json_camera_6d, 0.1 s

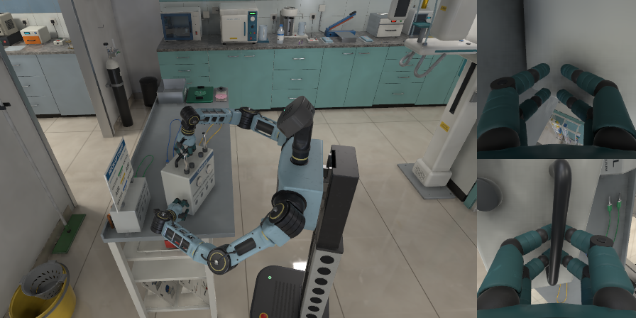R -258 -23 1400, -23 73 64, -93 -36 7, 0, tips 19 -3 127, 19 4 129, -19 2 128, -19 -6 130. L -259 225 1386, 24 -14 96, 11 -98 -17, 12, tips 18 12 130, 19 -16 131, -19 -16 131, -19 8 128. Base. Camera 1928, -1 -80 -60
{"right": {"position": [-0.258, -0.023, 1.400], "rotation": [-0.280, 0.584, -0.762, -0.931, -0.359, 0.067], "gripper": 0.000, "thumb": [0.019, -0.003, 0.127], "index": [0.019, 0.004, 0.129], "middle": [-0.019, 0.002, 0.128], "ring": [-0.019, -0.006, 0.130]}, "left": {"position": [-0.259, 0.225, 1.386], "rotation": [-0.965, -0.144, 0.218, 0.109, -0.980, -0.165], "gripper": 0.012, "thumb": [0.018, 0.012, 0.130], "index": [0.019, -0.016, 0.131], "middle": [-0.019, -0.016, 0.131], "ring": [-0.019, 0.008, 0.128]}, "base": [0.000, 0.000, 0.000]}

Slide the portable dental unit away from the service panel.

{"right": {"position": [-0.244, -0.042, 1.403], "rotation": [-0.270, 0.579, -0.769, -0.932, -0.358, 0.058], "gripper": 0.000, "thumb": [0.019, 0.018, 0.112], "index": [0.019, -0.032, 0.098], "middle": [-0.019, -0.031, 0.099], "ring": [-0.019, 0.031, 0.098]}, "left": {"position": [-0.241, 0.206, 1.410], "rotation": [-0.963, -0.154, 0.221, 0.118, -0.979, -0.168], "gripper": 0.031, "thumb": [0.018, 0.031, 0.135], "index": [0.019, -0.016, 0.131], "middle": [-0.019, -0.016, 0.131], "ring": [-0.019, 0.041, 0.135]}, "base": [0.000, 0.000, -0.001]}
